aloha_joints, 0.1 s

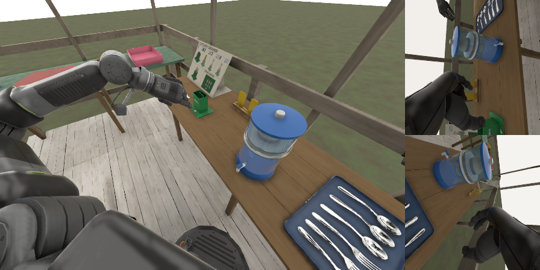R joints 100 91 -82 114 102 -54 -57, 450 -388 273, 53 -21 -82, 37 93 0, 44, tips 15 17 124, 24 76 125, 6 76 125, -10 41 66, -21 39 59. L joints 114 83 -97 120 105 -51 -57, 445 291 273, 57 9 -82, -16 99 -1, 44, tips 15 -6 124, 15 -87 125, 6 -43 74, -10 -40 66, -22 -39 60. Torso joints 269. Base. Head 24 45. Camera 94 33 576, 60 29 -74, 40 -91 -2
[1.982, 1.452, -1.689, 2.100, 1.826, -0.889, -0.987, 0.46, 0.015, -0.006, 0.124, 0.015, -0.087, 0.125, 0.006, -0.043, 0.074, -0.010, -0.040, 0.066, -0.022, -0.039, 0.060, 1.745, 1.586, -1.436, 1.996, 1.783, -0.942, -0.999, 0.46, 0.015, 0.017, 0.124, 0.024, 0.076, 0.125, 0.006, 0.076, 0.125, -0.010, 0.041, 0.066, -0.021, 0.039, 0.059, 0.269, 0.000, 0.000, 0.000, 0.417, 0.786]

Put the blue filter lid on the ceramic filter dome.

[1.983, 1.448, -1.688, 2.100, 1.824, -0.892, -0.983, 0.46, 0.015, -0.007, 0.124, 0.015, -0.087, 0.125, 0.006, -0.044, 0.074, -0.010, -0.040, 0.066, -0.022, -0.039, 0.060, 1.745, 1.585, -1.436, 1.997, 1.783, -0.942, -0.998, 0.46, 0.015, 0.017, 0.124, 0.024, 0.076, 0.125, 0.006, 0.076, 0.125, -0.010, 0.040, 0.066, -0.021, 0.039, 0.059, 0.269, 0.000, 0.000, 0.000, 0.417, 0.786]
